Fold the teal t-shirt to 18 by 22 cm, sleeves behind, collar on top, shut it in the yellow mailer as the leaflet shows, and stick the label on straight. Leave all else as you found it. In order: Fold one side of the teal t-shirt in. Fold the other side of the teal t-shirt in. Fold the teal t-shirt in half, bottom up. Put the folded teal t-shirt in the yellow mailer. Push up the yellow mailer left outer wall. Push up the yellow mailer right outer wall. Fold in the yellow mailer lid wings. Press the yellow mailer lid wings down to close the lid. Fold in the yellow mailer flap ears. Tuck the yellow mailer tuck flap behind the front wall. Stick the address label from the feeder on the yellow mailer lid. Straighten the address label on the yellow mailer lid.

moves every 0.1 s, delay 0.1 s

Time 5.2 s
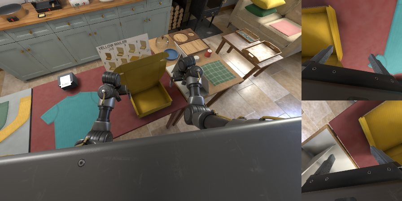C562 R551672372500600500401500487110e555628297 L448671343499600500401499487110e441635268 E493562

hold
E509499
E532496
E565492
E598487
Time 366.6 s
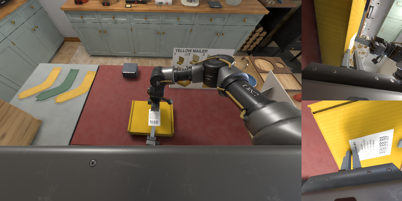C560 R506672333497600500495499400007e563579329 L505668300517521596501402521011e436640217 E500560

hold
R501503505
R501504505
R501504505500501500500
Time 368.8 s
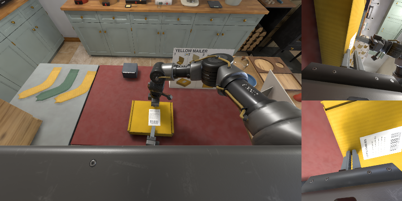C560 R506672341497600500493499400006e562578330 L505668301517521596501402521011e436640217 E500560

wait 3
R500504503
hold
R500505503
hold
hold
L501500502499498500500
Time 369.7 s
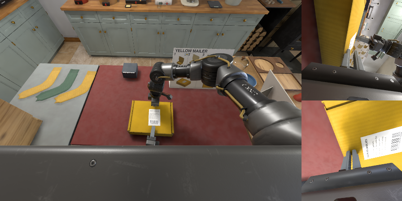C560 R506672341497600500493500400006e562578330 L505668301517521596501402521011e436640217 E500560

L501499502498497501500
L502500503498495501500
L502501504498495502500
R501504502 L502501504498495501500
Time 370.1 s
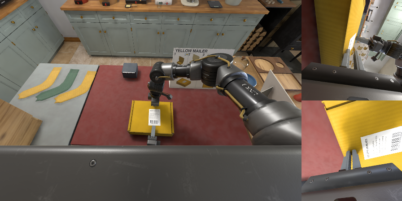C560 R506672342497600500493500400007e562578330 L505668301512522597501403522012e440640216 E500560

L501501504499495501500e517496493
R501505501 L500502504e513496492
L500503504e507497494
hold
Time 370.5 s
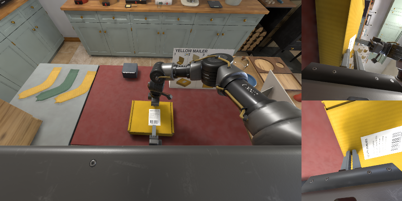C560 R506672342497600500494500400007e562578330 L505668302506523597501403523012e446639213 E500560

L500503503499500500500
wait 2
L500502504
L500502505
L500501506
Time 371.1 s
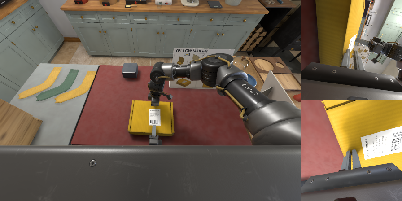C560 R506672342497600501494500400007e562578330 L506668302506524597501403524012e447639213 E500560

L500501508
R501506501 L500502508
L500502507
L500501507
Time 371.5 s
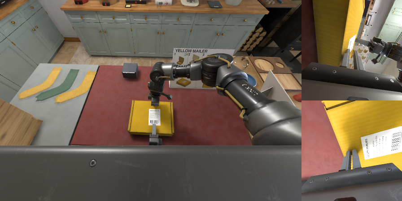C560 R506672342497600500494500400007e562578330 L506668303506524597501403524012e447639214 E500560

R501505500 L500501507
L500502507
L500501506
L500501506
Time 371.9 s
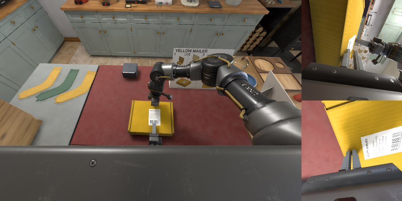C560 R506672342497600500494500400007e562578330 L506668305506524597501403524012e447639215 E500560

L500501506
L500501506
L500502507
L500501507
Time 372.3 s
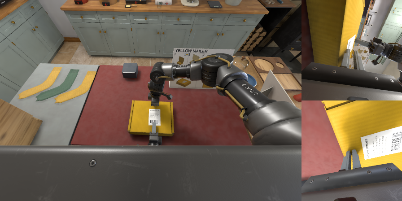C560 R506672342497600501494500400007e562578330 L506668306506524597501403524012e447639216 E500560

L500501506
L500501506
hold
hold
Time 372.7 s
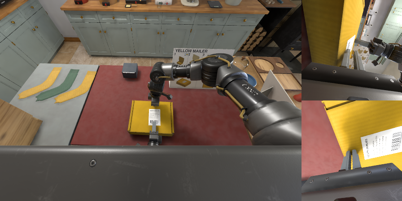C560 R506672342497600500494500400007e562578330 L506668307506524597501403524012e447639216 E500560

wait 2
L500502502
L500503502
hold
L500503502
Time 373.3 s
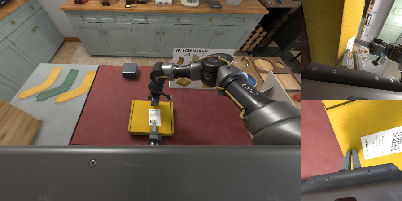C560 R506672342497600500494500400007e562578330 L506668308506524597501403523012e447639217 E500560

hold
L501504502
L506504502
L513503502
L519503501
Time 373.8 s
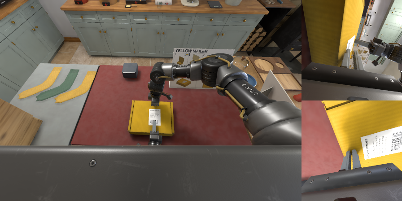C560 R507672342498600501494500400007e562578330 L507668308505523597502403523011e450639217 E500560

R499505500 L519504501
L509504501e504501505
L497503501
L488503501
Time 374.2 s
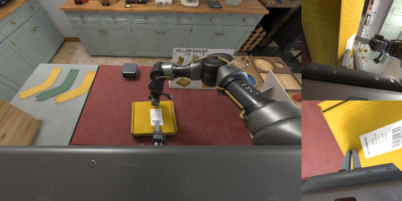C560 R507672342498600500494500400007e561578330 L510668308505523597502403523012e452639218 E500560

L482504501
L480504501
L479504502
L479504502
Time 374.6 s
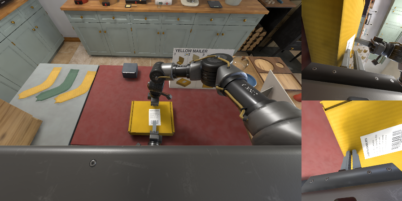C560 R505672342496600500493500400007e561578330 L505668308507523597501403523012e447640217 E500560

L482504502
L493505500
L504505498
L512504497
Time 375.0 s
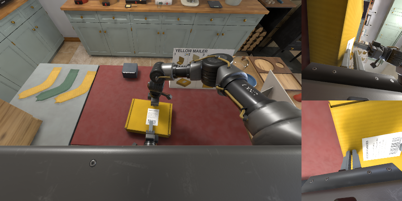C560 R506672342496600500494500400007e562578330 L501668308506523597501403523011e442640217 E500560

L517504496
L513504497
hold
hold
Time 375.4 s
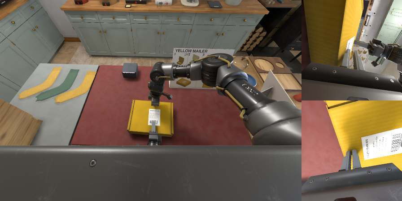C560 R506672342497600500494500400007e561578330 L505668308505522597502403522011e447640217 E500560

R499504501
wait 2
R500499501500499501500
R499498500500499502500
R499495495
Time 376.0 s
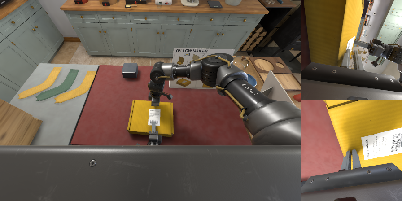C560 R507672341497600500494500400007e563577329 L505668307505523597501403523011e447639216 E500560

R500493487
R501492476
R501495468
R500498464e501497501
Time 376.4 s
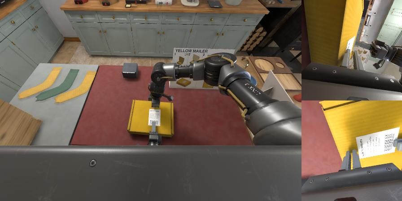C560 R506669336496600500494500400007e565577329 L505668307505523597501403523012e447639216 E500560

R499501464e496494502
R499504469
R499506474
R500506482
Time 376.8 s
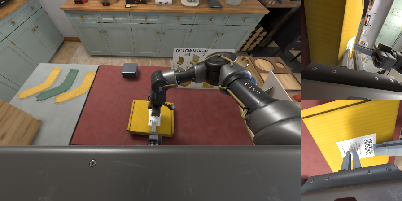C560 R506669322496600501494500400007e564577330 L505668307505523597501403523012e447639216 E500560

R500506490
R500505497
R500503500
hold
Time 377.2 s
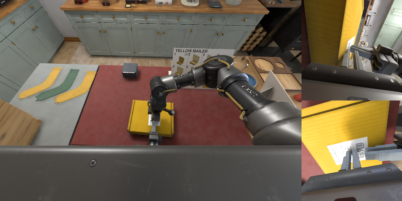C560 R506672317496600500494500400007e564580329 L505668307505523597501403523011e447639216 E500560

R500501500
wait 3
R501501500
R501502500500499499500
R501503500
hold
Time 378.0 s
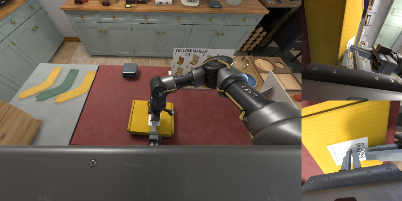C560 R506672317497600500495500400007e563580329 L505668307505523597501403523012e447640216 E500560

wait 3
R501503501
R502503506
R502503512
R502503518
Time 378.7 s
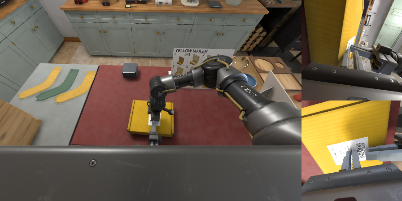C560 R506672318497600500495500400006e563580329 L505668308505522597501403522012e447640217 E500560

R502503521
R502503521
R502503521 L502505499
R502503521
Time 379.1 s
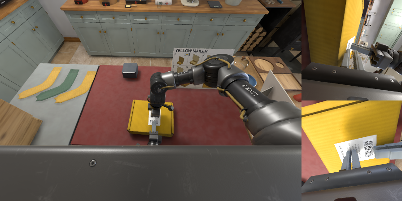C560 R506672325497600500495499400006e564578330 L505668308505522597501403522011e447640217 E500560

R500503520
R495503516
R489503510
R485502506501500501500
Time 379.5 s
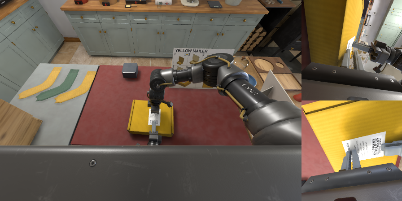C560 R504672330497600500495500400006e561578330 L505668308505522597502403522011e447640217 E500560

R485502501 L502504499
R488502493
R493502485
R497502479 L502503499
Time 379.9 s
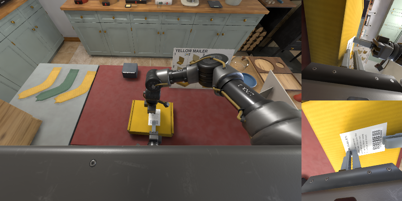C560 R501672328497600501495501400006e558578329 L505668307505523597501403522011e448639216 E500560

R499502477
R500503477
R502503479
R508503484
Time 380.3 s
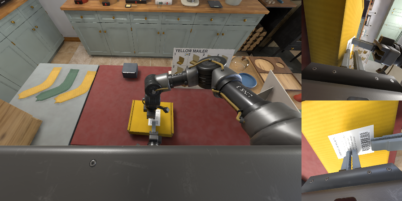C560 R500672319496600501495501400006e558581328 L505668307505523597501403523012e447639216 E500560

R516503492
R523503496
R526504499
R525504500
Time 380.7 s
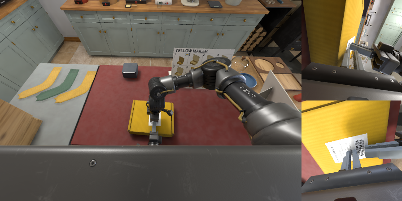C560 R506672316495600501495501400007e565581328 L506668307506523597501403523012e447640216 E500560

R522504502 L500504500
R517503509
R511503517 L499504500
R507504523
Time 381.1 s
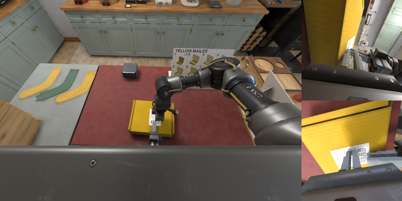C560 R512672318496600500495500400006e570581328 L506668307506523597501403523012e447640217 E500560

R504503525 L499505500
R502503526
R502503524
R501503518
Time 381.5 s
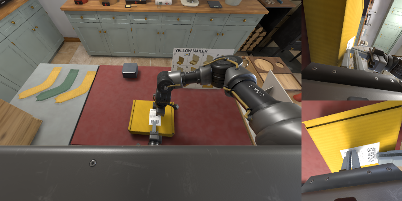C560 R513672326496600500495500400005e571579329 L506668308506522597501403522011e447640217 E500560

hold
hold
hold
hold
R500500502 L499502499
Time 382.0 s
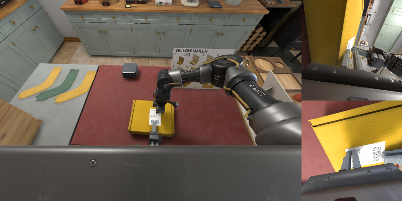C560 R513672329497600500495500400007e571579329 L506668308506522597501403522011e447640217 E500560

R500497502 L499499499
R500494502 L499496499
R501490500500500500510 L498492499
R503483499500501500500 L496484500
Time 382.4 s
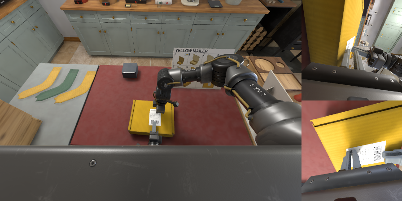C560 R513671329496600500495500400007e571578329 L506667307506524597501403524013e447639215 E500560

R505476499500502500521e505477506 L493476501499499500500
R507472499500503500500e505468508 L491472502
R508472499500503500519e506467507 L490473502499500500511
R514475496500504500500e513473504 L483480502
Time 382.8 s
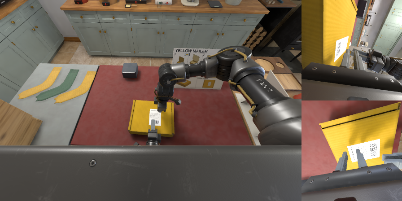C560 R515660328496600501492501400035e574566332 L503657307505525597501403525013e444639214 E500560

R520478494500506500512e519479501 L476487503500502500521
R523481492499506500500e520477500 L472493503
R523481492499507500512e520476499 L471492503501502500510
R523481492500507500500e521478498 L471493503501502500500
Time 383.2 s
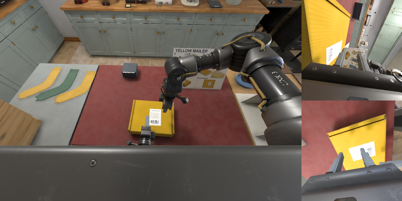C560 R522652326496600501485501401052e580559332 L494652308507526596502403526034e436640214 E500560

R523481492500507500513 L471493503501503500511
R524481493500506500500 L472493503
R524481493499506500506 L471493503501502500511
R524485492499507500500 L466495504501502500500
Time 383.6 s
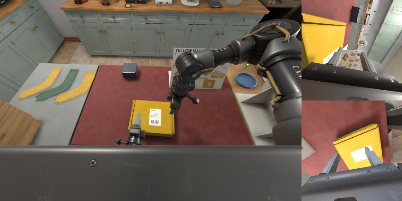C560 R532644323496600502476501403077e590551331 L483649310511525596503403525055e422639215 E500560

R524489492500507499507 L460496505501502500510e452489509
R524491492500507499500e520485492 L457496505e450486510
R524491492500507500506e520480491 L457496505500502500511e450483509
R525491491500507500500e522482490 L457496505500502500500e450480509
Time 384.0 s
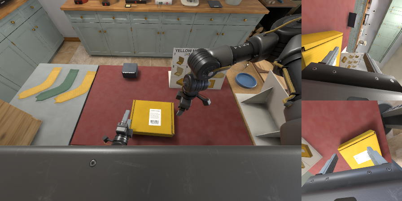C560 R542639320497600502466501406091e599546327 L467647311513524596504403524076e403635218 E500560

R525491491499507500507 L458496505500502500511
R526491491499508500500 L457496505
R525491492500508500506 L457496505500501500511
R525491492500507500500 L457496505500502500500
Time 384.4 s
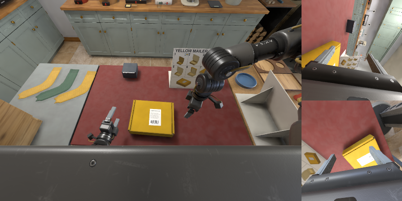C560 R554634316496600502455500411109e612540321 L447646313516524596504403524105e378622222 E500560

R523491492500506500500 L460496505501502500500
R515495495500504500500 L474498503
L490500501
R501500500
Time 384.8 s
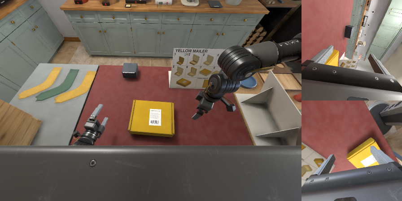C560 R561632313496600502449500414109e619538316 L434644315518524595505403523110e367613225 E500560

hold
hold
hold
hold
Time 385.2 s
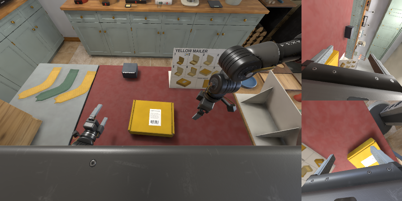C560 R561632313496600502449500414109e619538316 L434644315518524595505403523110e367613225 E500560

L500500498
hold
hold
hold
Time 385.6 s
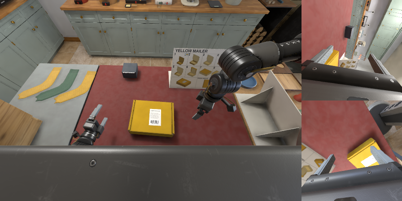C560 R561632313496600502449500414109e619538316 L433644315518524595505403523110e367613225 E500560

hold
hold
hold
hold
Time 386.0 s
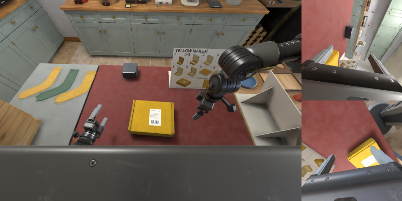C560 R561632313496600502449500414109e619538316 L434645315518524595505403523110e367613225 E500560

hold
hold
hold
hold
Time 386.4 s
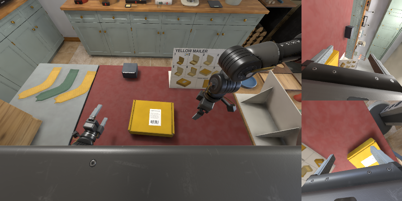C560 R561632313496600502449500414109e619538316 L434645315518524595505403523110e367613225 E500560

done
